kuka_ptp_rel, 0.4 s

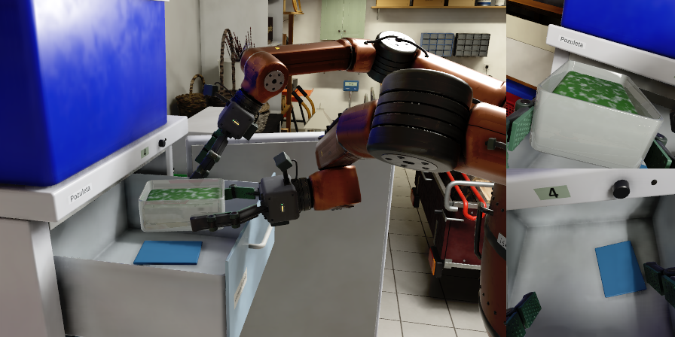R joints 108 40 -99 57 -76 54 26, 800 -60 243, 57 13 -81, 23 -97 0, 132. L joints 104 39 -100 101 -156 88 114, 737 111 228, 95 26 -14, 27 -96 0, 109. Torso joints 639. Camera 470 872 573, 20 -93 -31, -98 -21 0

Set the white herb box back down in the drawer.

R: PTP_REL {A1 5.08, A2 -6.20, A3 1.26, A4 -3.90, A5 1.73, A6 4.46, A7 2.32}
R: GRIP(136.7)
L: GRIP(95.1)
